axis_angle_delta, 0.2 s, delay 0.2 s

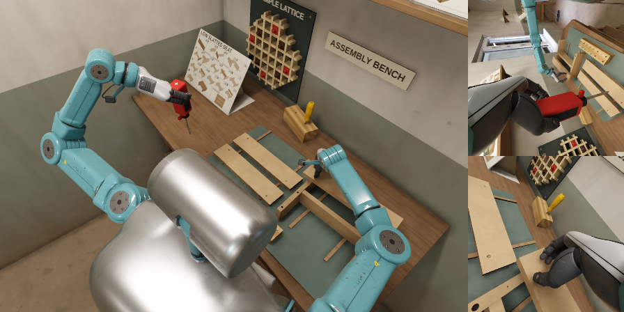R 635 -29 134, -1 -1 -100, 94 34 -1, 29, tips 16 25 125, 24 69 126, 6 69 125. L 374 378 450, 78 5 -62, -7 100 0, 36, tips 16 -21 124, 23 -72 126, 7 -71 125. Base. Camera -44 -173 959, 50 40 -77, 63 -78 0

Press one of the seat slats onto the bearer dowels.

right position: -0.5 -8.8 1.8; rotation: 0.35 -0.93 -0.11 0.7; gripper: 2.9; thumb: 0.0 0.0 0.0; index: 0.0 -0.1 0.0; middle: 0.0 -0.1 0.0
left position: -0.1 -0.1 0.2; rotation: 0.15 -0.99 -0.01 0.1; gripper: 2.0; thumb: 0.4 -3.6 -1.3; index: -0.2 2.0 -0.6; middle: -0.1 1.8 -0.7
base: 0.0 0.0 0.0
